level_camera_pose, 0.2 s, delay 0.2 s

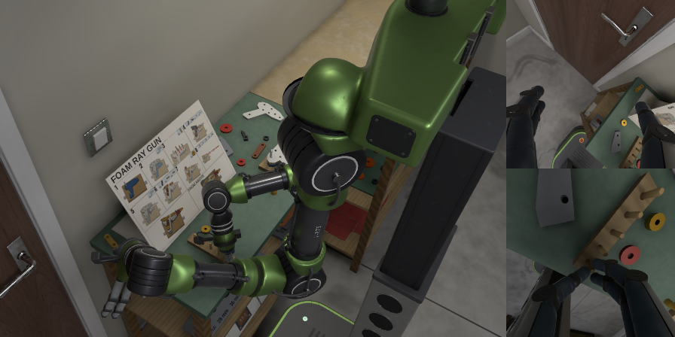R -35 1237 811, 8 98 20, -21 -18 96, 0, tips 0 -9 146, 12 10 147, -12 6 147. L -283 995 572, -49 87 8, -7 -13 99, 126, tips 0 75 145, 12 -74 147, -12 -74 147. Base. Camera 1281, 2 73 68, 100 -3 0
R491809453508598520479482596000t500500500i500500500m500500500 L429749393451587508493487599126t500500500i500500500m500500500 B500500500

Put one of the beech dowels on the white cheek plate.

R491806453508598520479482596000t500504498i500495498m500501499
